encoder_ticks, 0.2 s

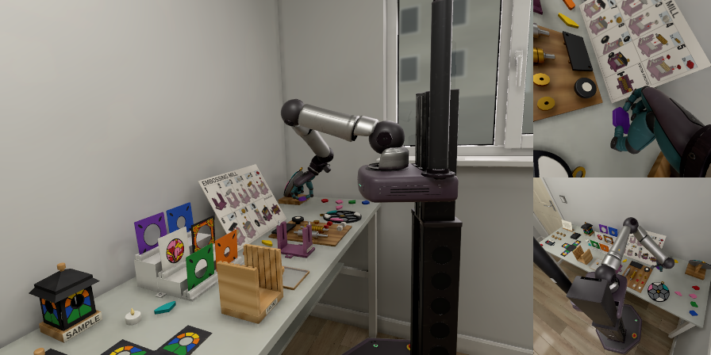R joints 16 72 -58 105 -69 -81 31, 387 -335 93, 7 -13 -99, 93 36 2, 20, tips 17 22 107, 17 69 108, 6 45 63, -10 43 56, -22 42 51. Torso joints 775. Base. Camera 258 1208 485, 18 -97 -18, -98 -17 -6
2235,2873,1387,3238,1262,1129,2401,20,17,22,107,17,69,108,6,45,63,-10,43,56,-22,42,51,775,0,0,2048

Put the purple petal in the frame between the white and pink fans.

2246,2860,1357,3206,1157,1040,2335,5,17,27,105,18,63,105,7,44,63,-10,42,56,-21,42,51,775,0,0,2048
